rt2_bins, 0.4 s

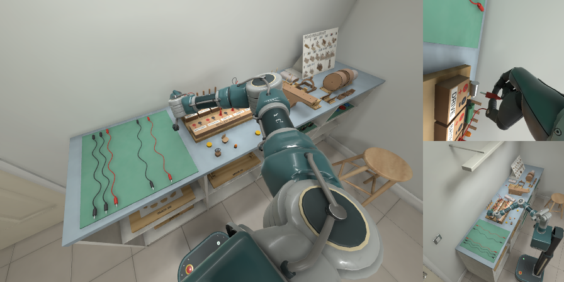R 724 -304 918, 37 -76 -54, 90 44 -1, 1, tips 18 34 106, 19 57 107, 7 45 65, -10 43 57, -21 41 52. Base. Head -36 52. Camera 116 -48 1395, 50 -36 -79, -58 -81 0

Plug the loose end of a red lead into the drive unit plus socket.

0 128 128 118 126 128 129 253 128 128 128 128 128 128 128 128 128 128 128 128 128 128 128 128 128 128 128 128
